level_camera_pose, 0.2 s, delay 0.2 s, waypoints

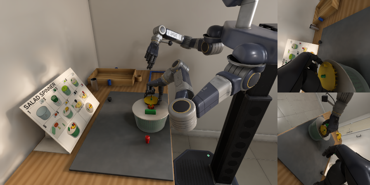R 62 401 1037, -42 91 1, -1 1 -100, 80, tips 15 1 125, 23 94 126, 6 97 125, -10 40 66, -21 39 59. L 61 499 755, -29 90 -32, 73 -1 -69, 55, tips 15 2 124, 15 -92 125, 6 -45 63, -10 -43 56, -22 -42 50. Base. Camera 637, -1 51 86, 100 2 0
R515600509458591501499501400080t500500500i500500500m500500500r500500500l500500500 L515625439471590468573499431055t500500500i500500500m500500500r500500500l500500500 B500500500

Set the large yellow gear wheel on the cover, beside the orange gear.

R500606503468594509473500404048t500514500i500483500m500481500r500500499 L515621439470591470572500431067t501510499i500490499m500501504r500501501l501501501 B500499500
